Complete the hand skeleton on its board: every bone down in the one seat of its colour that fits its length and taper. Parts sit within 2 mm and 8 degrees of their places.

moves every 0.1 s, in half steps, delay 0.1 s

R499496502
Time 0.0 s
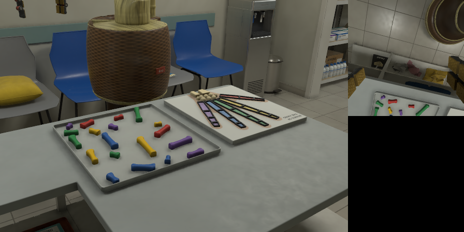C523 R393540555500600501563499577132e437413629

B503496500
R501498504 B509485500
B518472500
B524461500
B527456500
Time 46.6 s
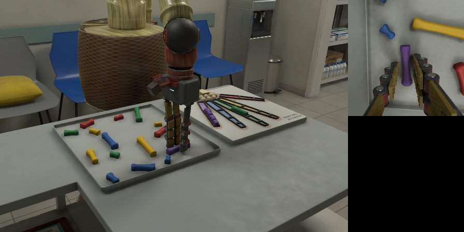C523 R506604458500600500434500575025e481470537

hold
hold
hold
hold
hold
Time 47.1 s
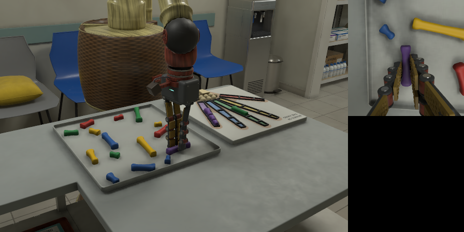C523 R506604458500600500434500575014e481470537

hold
hold
hold
hold
R499478502
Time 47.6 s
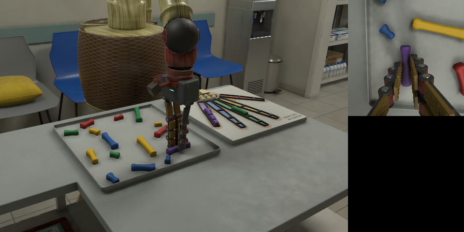C523 R506604458500600500434500575014e481470537

R499460504
R503448512500508500500
R506450523500518500500
R511460541500532500500
R516470558502546499500
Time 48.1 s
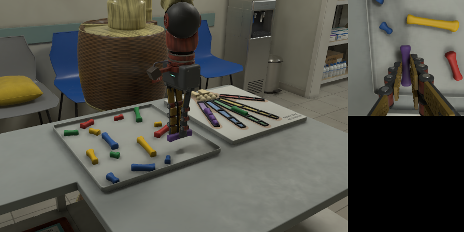C523 R507594462500600499445501583014e481461542

R522482575502560499500
R526486582500570500500
R526494588502574499500
R526496588502572499500
R525496586502572499500
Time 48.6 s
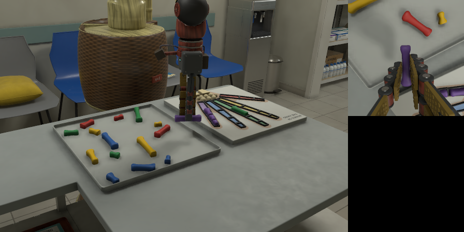C523 R513592481500600499496501600014e483452551

R525496586502574499500
R525496586502574499500
R526498588502572499500
R526498588501572498500
R526502588501574498500
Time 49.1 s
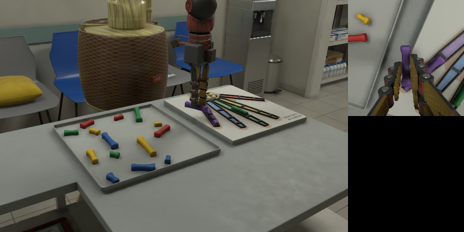C523 R520592503500600499559501581014e487444562

R525508586502574499500
R524512583502570499500
R521512571501560498500
R516512560501548498500
R509510541502534499500
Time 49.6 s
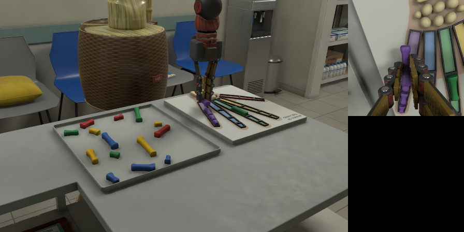C523 R527596525500600500596500529014e493440573

R506506523502522499500
R501502512
hold
hold
hold
